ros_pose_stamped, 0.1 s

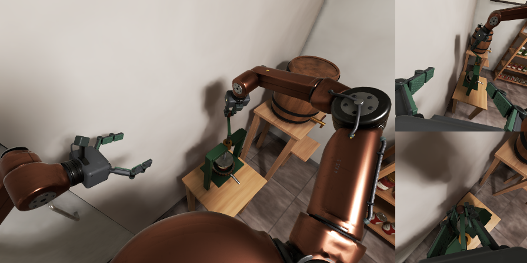R 653 -361 1227, 36 -5 -93, -14 -99 0, 21. L 442 88 1374, 53 -70 -47, -83 -55 -11, 138. Camera 62 -22 1863, 62 -17 -77, -27 -96 0
right_pose: {position: {x: 0.6531, y: -0.3609, z: 1.2266}, orientation: {x: 0.980, y: -0.069, z: 0.187, w: 0.014}}
right_gripper: {position: 0.0209}
left_pose: {position: {x: 0.4416, y: 0.0885, z: 1.3737}, orientation: {x: 0.742, y: -0.429, z: 0.474, w: 0.201}}
left_gripper: {position: 0.1380}

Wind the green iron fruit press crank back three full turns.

right_pose: {position: {x: 0.6570, y: -0.3300, z: 1.2282}, orientation: {x: 0.976, y: 0.016, z: 0.215, w: -0.009}}
right_gripper: {position: 0.0151}
left_pose: {position: {x: 0.4409, y: 0.0889, z: 1.3740}, orientation: {x: 0.742, y: -0.429, z: 0.474, w: 0.201}}
